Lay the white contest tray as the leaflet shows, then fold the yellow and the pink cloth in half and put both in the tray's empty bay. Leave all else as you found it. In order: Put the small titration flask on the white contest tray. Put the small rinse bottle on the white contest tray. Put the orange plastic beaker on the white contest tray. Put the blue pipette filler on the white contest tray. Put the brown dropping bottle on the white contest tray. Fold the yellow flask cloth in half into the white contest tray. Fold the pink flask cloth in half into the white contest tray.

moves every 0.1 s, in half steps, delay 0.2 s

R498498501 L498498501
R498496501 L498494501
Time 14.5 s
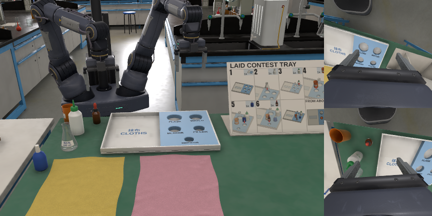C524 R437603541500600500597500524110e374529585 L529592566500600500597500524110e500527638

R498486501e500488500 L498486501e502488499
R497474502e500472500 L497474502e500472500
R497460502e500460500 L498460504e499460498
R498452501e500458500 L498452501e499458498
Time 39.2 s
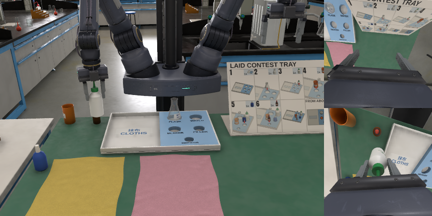C524 R431609529500600500594500535053e429488578 L601552509500600500600500502110e590487586

R603474519499490498497
R605474518500490500497
R603476519502490499497
R606474520502488499497
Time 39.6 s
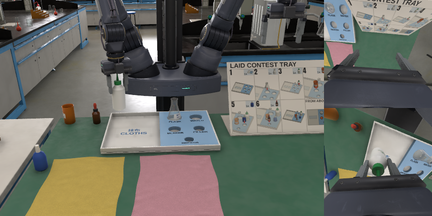C524 R457603533500600499590500544053e434486581 L601552509500600500600500502110e590487586

R603474519499490498500
R602474518499490498497
R605474518500490500497
R603474519502490499497
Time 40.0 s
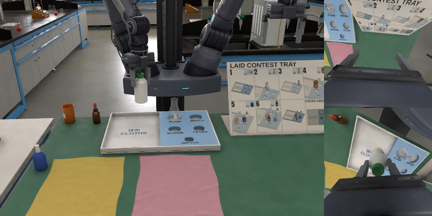C524 R479598537500600500586501551053e440485578 L601552509500600500600500502110e590487586

R603474519500488497497
R603474519499490498497
R603474519500490500497
R603482519500488500497
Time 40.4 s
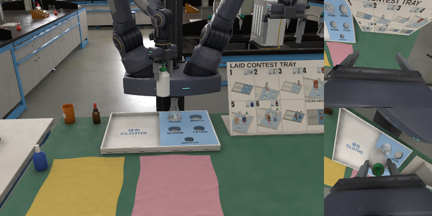C524 R499593541500600500582500557053e449485573 L601552509500600500600500502110e590487586

R605494518499488498497
R591522516499488498497
R567558512502486499500
R538584506502488499497
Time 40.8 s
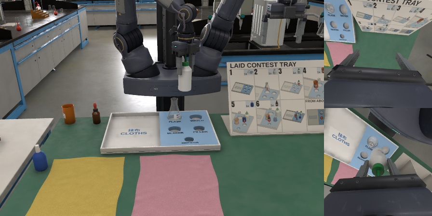C524 R525589545499600499577501564053e464486567 L601552509500600500600500502110e590487586

R512594503499490498497
R500584503499492498497
R494560502499494498500
R494538502500496500497
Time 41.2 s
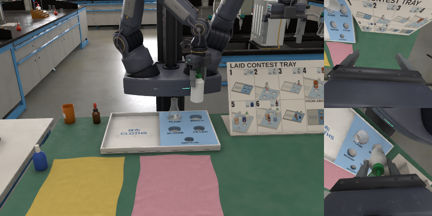C524 R535606547499600500571501571053e480493559 L602552509500600500600500502110e590487586

R497514502500500500497
R497500500500500500497
R497496500500500500497
hold
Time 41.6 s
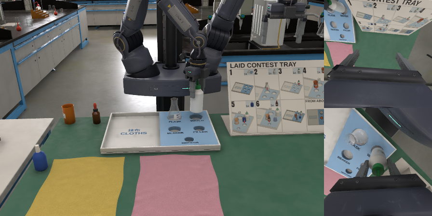C524 R535615547500600500569500573053e485497556 L601552509500600500600500502110e590487586

R497504500
R496516498
R495524496
R496526498
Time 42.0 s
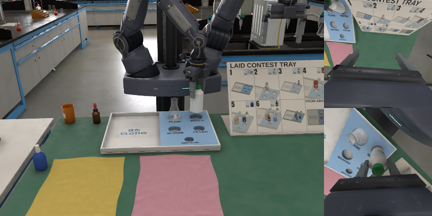C524 R535615547500600500569500573053e485497556 L601552509500600500600500502110e590487586

R497524500
R498522501
R498522501
R498522501
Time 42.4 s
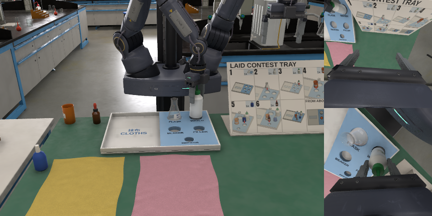C524 R535621546500600500569500573053e488500554 L601552509500600500600500502110e590487586

R498514501499500498500e504512489
R498506501499500498497e498506491
R497498502500500500497e499502498
hold
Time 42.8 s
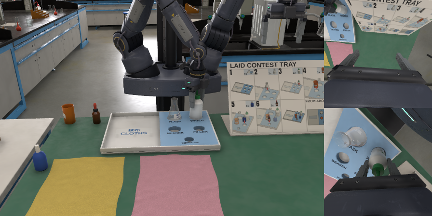C524 R535626546500600500569500573053e491502552 L602552509500600500600500502110e590487586

R498498501500500500497
R498498501500500500497
R498498501500500500497
hold
R498498501499500498497
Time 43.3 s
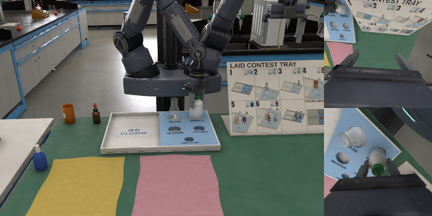C524 R535626546500600500569500573053e491503552 L601552509500600500600500502110e590487586

R498498501499500498497
R497498502500500500497
R498498501500500500519
R498498501
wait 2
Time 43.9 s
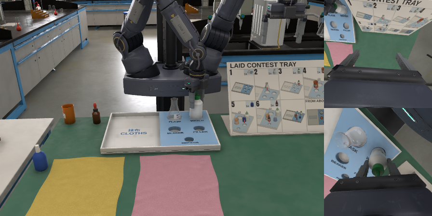C524 R535626546500600500569500573053e490503552 L601552509500600500600500502110e590487586

hold
hold
R498496501
R498476501
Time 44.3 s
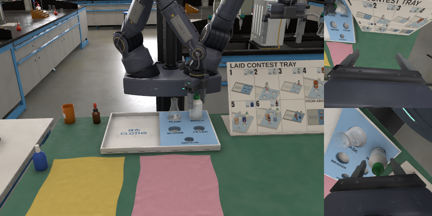C524 R535626546500600500569500573072e490503552 L601552509500600500600500502110e590487586

R497452502
R492426503
R484408499500502500504
R458410494500506500500
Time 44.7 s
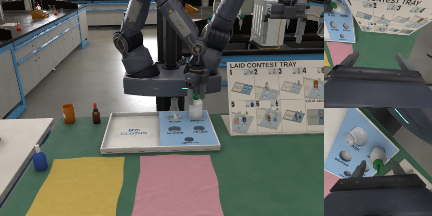C524 R534619546500600500569500573072e487500553 L601552509500600500600500502110e590487586

R429430489500512500500
R407462483501514502500
R394492480501516502500
R390508481500518500500
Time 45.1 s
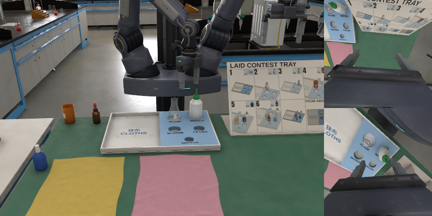C524 R524602544501600499573500568076e470491560 L601552509500600500600500502110e590487586

R390512481500518500500
R389514480498516501500
R390514481498516501500
R390514481501518502500
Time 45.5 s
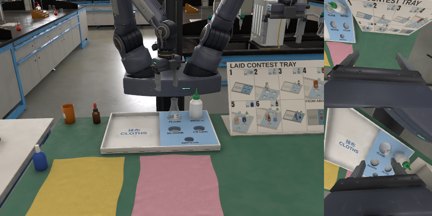C524 R500604539501600500581499559076e455488564 L601552509500600500600500502110e590487586

R393514482501518502500
R392514487498516501500
R390512494498516501500
R393512502500518500500
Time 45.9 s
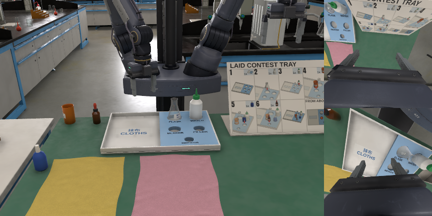C524 R476607534500600500588500548076e443487569 L601552509500600500600500502110e590487586

R392514510500518500500
R392514517500518503500
R394512526500516503500
R395512530500516500500
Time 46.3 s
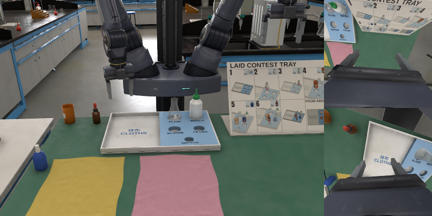C524 R453610535501600500593500536076e434487575 L601552509500600500600500502110e590487586

R394514533500518500500
R394514533500518503500
R396512532500516503500
R396512532500516500500
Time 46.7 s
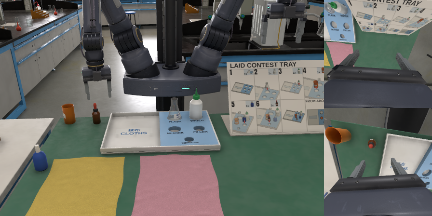C524 R430613541500600500597500523076e428488581 L601552509500600500600500502110e590487586

R396514532500516500500
R399514532501516502500
R409510529501516502500
R427508523498512501500
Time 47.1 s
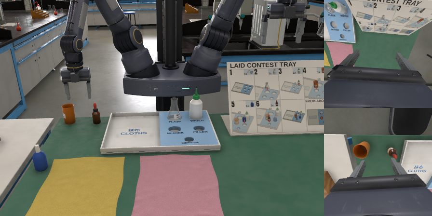C524 R409616547500600500599500512076e423489583 L601552509500600500600500502110e590487586

R451506515498508501500
R476502508
hold
hold
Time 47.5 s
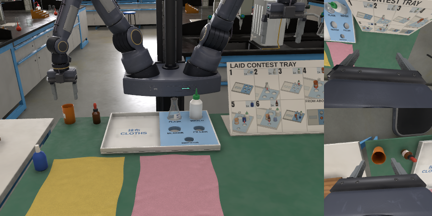C524 R393618551500600499600500503076e419492582 L601552509500600500600500502110e590487586

hold
hold
R504518499500500500497
R507538500502500499497
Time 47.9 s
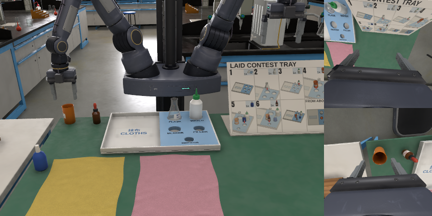C524 R392618552500600500600500503076e419492582 L601552509500600500600500502110e590487586

R507548500
R504548499
R501542502
R500536503498500501497
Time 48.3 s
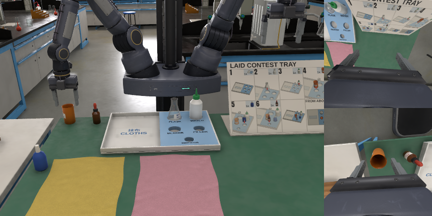C524 R394627551500600501600500503073e415496576 L601552509500600500600500502110e590487586

R500520503
R501506502500500500497
hold
R501498502500500500497
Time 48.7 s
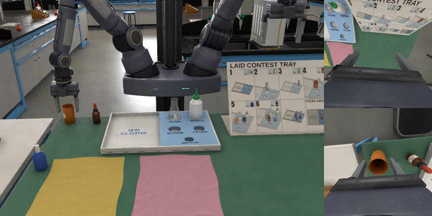C524 R394633551500600500600500503067e411501571 L601552509500600500600500502110e590487586

hold
R501498502500500500497
hold
R500498503500500500497
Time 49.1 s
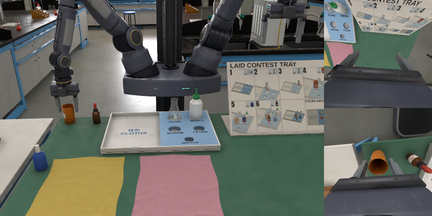C524 R394633551500600500600500503061e411501571 L601552509500600500600500502110e590487586

hold
R501500502500500500497
hold
R500500500500500500497
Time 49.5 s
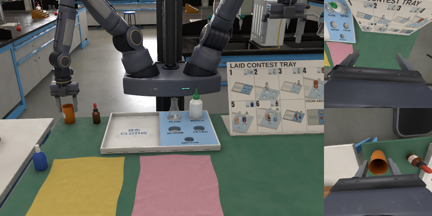C524 R394633551500600501600500503055e411501571 L601552509500600500600500502110e590487586

hold
R500498503500500500497
hold
R501498502500500500497
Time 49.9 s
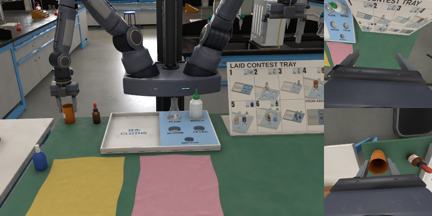C524 R394633551500600501600500503050e411501571 L601552509500600500600500502110e590487586

hold
R501498502498500501497
R500496503498500501497
R501476502500500500497
R505456496500498500497
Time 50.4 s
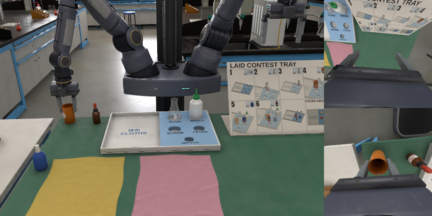C524 R394633551500600500600500503050e411501571 L601552509500600500600500502110e590487586

R521440479500496500497
R544438459500494500497
R562456440500492500497
R572480430500490500497
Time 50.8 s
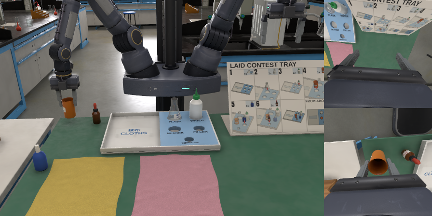C524 R397623548500600500600500505050e416496575 L601552509500600500600500502110e590487586

R576492422500488500497
R576498424499488498497
R577498423499488498497
R577498423500488500497
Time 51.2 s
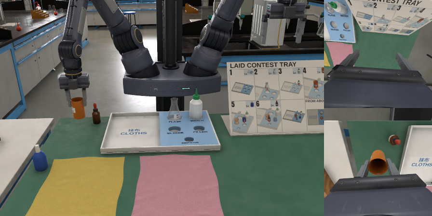C524 R413619532499600501599500513050e423493572 L601552509500600500600500502110e590487586

R577498423500488500500
R578498425499488498497
R586496434499486498497
R592496449499486498497
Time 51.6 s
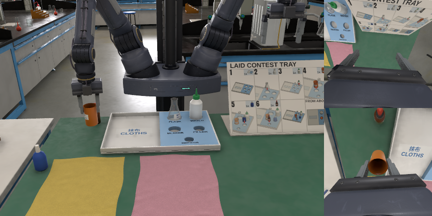C524 R429619515500600501598500522050e429495561 L601552509500600500600500502110e590487586

R602498469497488500497
R605498490498488501497
R606498510500488500500
R604496521500488500500
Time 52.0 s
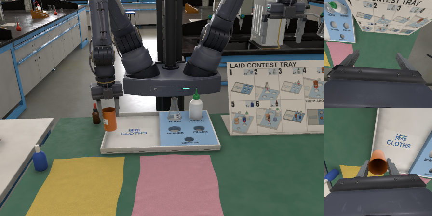C524 R448618506500600500595500530050e439497553 L601552509500600500600500502110e590487586

R605496528499488498497
R607498531499488498497
R607498531500488500497
R606498530500488500500
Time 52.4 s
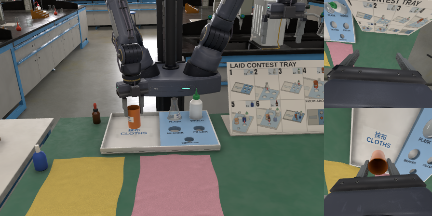C524 R471618509500600500592500538050e450496551 L601552509500600500600500502110e590487586

R602498528502488499500
R599500527500488497500
R584504524499490498497
R565510518499492498497
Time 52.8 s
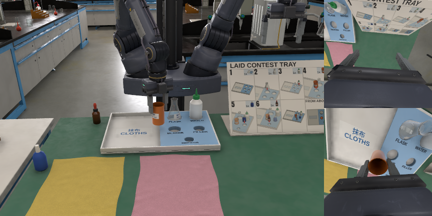C524 R494618515499600500588500547050e464496550 L601552509500600500600500502110e590487586

R543518513
R523524507500498500497
R508516504500498500497
R500504503500498500497
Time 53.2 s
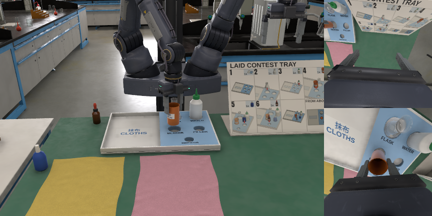C524 R509621519500600500586500552050e474498550 L601552509500600500600500502110e590487586

R497500502499500498497
R498500501499500498497
R498498501500500500497
R498498501500500500497
